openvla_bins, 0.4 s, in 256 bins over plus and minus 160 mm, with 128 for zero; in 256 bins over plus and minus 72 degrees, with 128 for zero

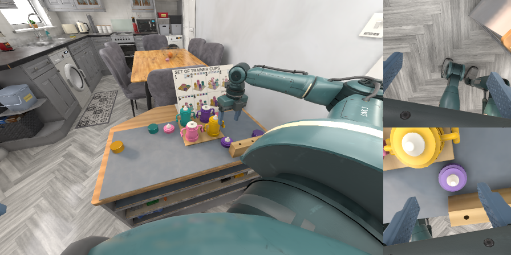R 169 -35 588, 0 75 66, 93 -23 27, 76. L -460 204 243, 0 76 65, 71 -46 53, 110. Base. Head -38 41. Camera 513, 0 -75 -66

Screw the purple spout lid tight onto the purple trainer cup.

138 171 149 129 88 93 177 128 128 128 128 128 128 255 128 128 128 128 128
